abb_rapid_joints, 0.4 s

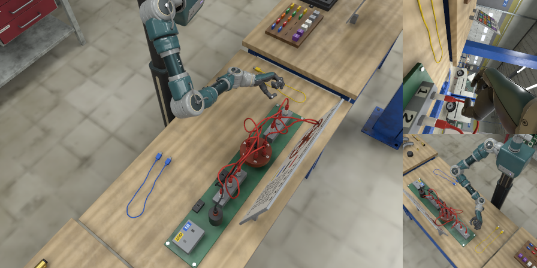R joints 41 32 -99 102 -49 -53 39, 499 35 957, 89 -15 -42, 24 96 17, 17, tips 17 25 106, 17 70 107, 6 43 74, -10 40 66, -22 39 59. Torso joints 886. Base. Camera 720 -949 2181, -29 44 -85, 87 49 -5
MoveAbsJ [41.4,31.9,-98.6,102.1,-48.6,-53.2,38.8], vmax, fine, tool0;
g_MoveTo 16.8;
Set_thumb [17.0,24.7,106.5];
Set_index [17.0,69.8,107.3];
Set_middle [5.8,43.4,74.3];
Set_ring [-9.7,40.5,65.8];
Set_little [-21.7,39.3,59.1];
Set_torso [886.2];
Set_base [0.0,0.0,0.0];

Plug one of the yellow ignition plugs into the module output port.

MoveAbsJ [46.5,31.3,-99.7,110.5,-22.6,-52.9,27.8], vmax, fine, tool0;
Set_thumb [16.9,24.2,106.6];
Set_index [17.0,69.6,107.3];
Set_middle [5.8,43.2,74.1];
Set_little [-21.6,39.2,59.1];
Set_torso [887.1];
Set_base [0.0,0.1,0.0];
